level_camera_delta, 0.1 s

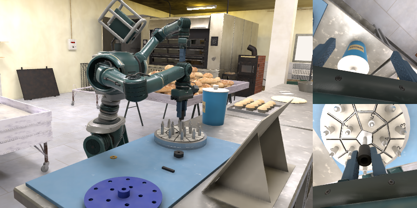R 125 297 1169, 0 100 1, -68 1 -74, 23. L 158 61 1580, 0 100 0, 21 0 98, 110. Base. Camera 436, 1 21 98, 100 -3 0

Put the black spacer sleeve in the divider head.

R500505500500500500477
